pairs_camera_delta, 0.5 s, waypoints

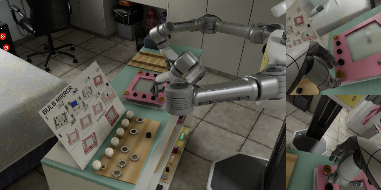R 169 -134 1608, 0 81 58, 68 43 -59, 34, tips 14 25 134, 26 76 136, 7 76 136, -11 43 71. L 96 -6 1430, 0 81 58, 100 2 -4, 34, tips 14 -25 134, 26 -76 135, 7 -76 135, -11 -43 71. Base. Camera 1740, -1 -81 -59

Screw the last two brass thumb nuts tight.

R: position x=+0 y=+8 z=+6 rotation rx=+0.2 ry=+0.1 rz=-0.2 grip=-4 thumb thumb_x=+0 thumb_y=+3 thumb_z=-1 index index_x=+0 index_y=-2 index_z=+0 middle middle_x=+0 middle_y=-2 middle_z=+0 ring ring_x=+0 ring_y=+0 ring_z=+0 | L: position x=+2 y=+7 z=+7 rotation rx=+0.0 ry=+0.6 rz=+0.3 grip=-2 thumb thumb_x=+0 thumb_y=-2 thumb_z=+0 index index_x=+0 index_y=+1 index_z=+0 middle middle_x=+0 middle_y=+0 middle_z=+0 ring ring_x=+0 ring_y=+0 ring_z=-1 | base forward=+0 left=+0 turn_left=+0.0
